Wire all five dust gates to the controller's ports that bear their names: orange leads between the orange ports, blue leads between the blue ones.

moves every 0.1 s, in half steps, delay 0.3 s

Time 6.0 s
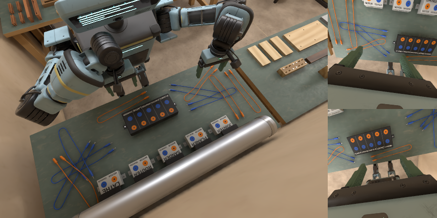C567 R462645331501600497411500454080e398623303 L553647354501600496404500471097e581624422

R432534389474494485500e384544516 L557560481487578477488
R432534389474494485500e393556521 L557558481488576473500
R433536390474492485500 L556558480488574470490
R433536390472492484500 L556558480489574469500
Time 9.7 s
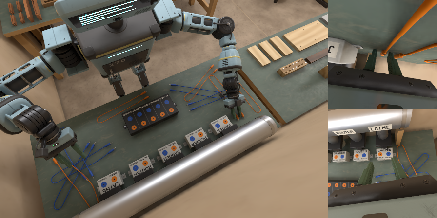C567 R422665265537579451420500440046e334645321 L617731333531561427592501540028e586663441

hold
hold
hold
L502494501
L502482501503498500500
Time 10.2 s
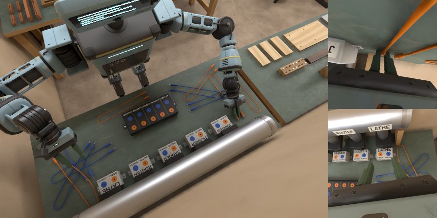C567 R422665265537579451420500440046e334645321 L617731333531560426592501539011e586663441

L501458498
L498440499499498504500
L494436498495490514500
L491444495493482525500
L488458493489470540500
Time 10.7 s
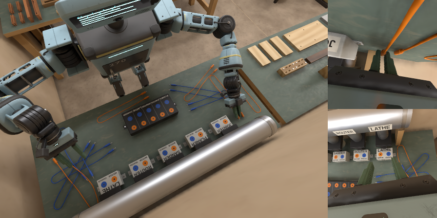C567 R422665265537579451420500440046e334645321 L617725333531561427592501540011e586659443

L482474491487460553500
L479486491485454562500
L477492490484450566500
L477496490484446566500e501498486
